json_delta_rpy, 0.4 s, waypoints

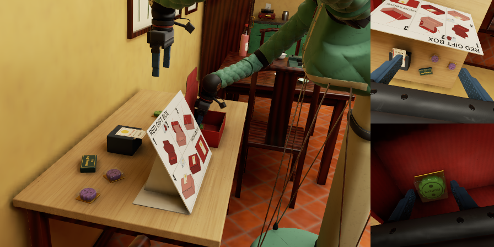R 583 -94 34, 21 0 -98, -1 100 0, 69. L 646 377 407, 0 0 -100, 0 100 0, 110. Base. Camera 341 1454 696, 18 -90 -39, -97 -22 6

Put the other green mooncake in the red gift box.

{"right": {"position": {"x": -20.2, "y": -51.4, "z": 131.3}, "rotation": {"roll": 0.1, "pitch": -0.1, "yaw": -1.5}}, "left": {"position": {"x": -0.2, "y": -0.1, "z": 0.2}, "rotation": {"roll": 0.1, "pitch": -0.1, "yaw": 0.0}}}
